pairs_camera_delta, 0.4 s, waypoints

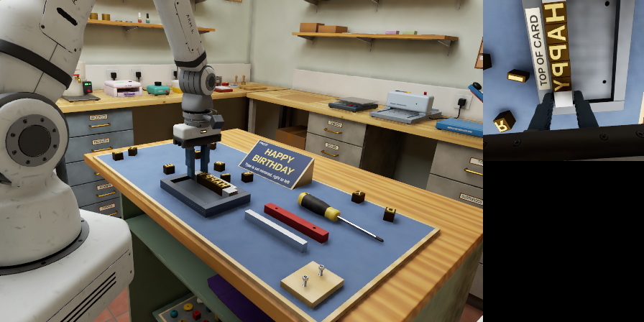R -111 24 856, -4 94 34, -75 19 -63, 29. Base. Camera 360, 5 -94 -33

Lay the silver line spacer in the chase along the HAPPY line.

position x=+19 y=-16 z=-29 | base forward=+0 left=+0 turn_left=+0.0
